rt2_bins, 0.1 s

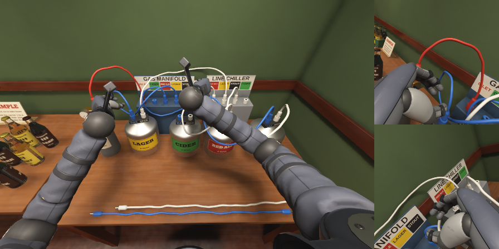R 672 -201 396, 90 15 -42, 19 -98 6, 24, tips 15 27 124, 24 66 125, 6 66 125, -10 40 66, -22 39 59. L 668 120 361, 74 -42 -53, -60 -77 -22, 23, tips 16 -28 124, 24 -66 126, 6 -66 125, -10 -41 64, -22 -40 58. Base. Camera 130 -22 683, 71 -20 -68, -27 -96 0

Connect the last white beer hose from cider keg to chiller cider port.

0 115 117 131 125 132 135 192 128 128 128 128 128 128 128 128 128 128 128 128 128 128 128 121 130 132 135 133 123 194 128 128 128 128 128 128 128 128 128 128 128 128 128 128 128 128 128 128
